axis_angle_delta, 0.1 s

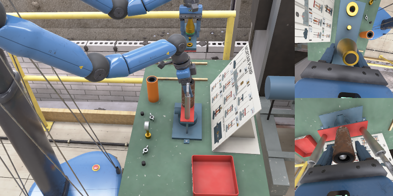R 624 48 203, 22 -3 -97, 12 99 0, 69. L 647 267 329, -3 -25 -97, -99 12 0, 56. Base. Camera 521 -893 1048, -6 73 -68, 100 1 -8

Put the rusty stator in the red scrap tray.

right position: -0.1 -0.1 0.0; gripper: 4.0
left position: -0.1 0.0 0.3; rotation: -0.99 -0.11 0.00 0.3; gripper: 4.1
base: 0.0 0.0 0.0
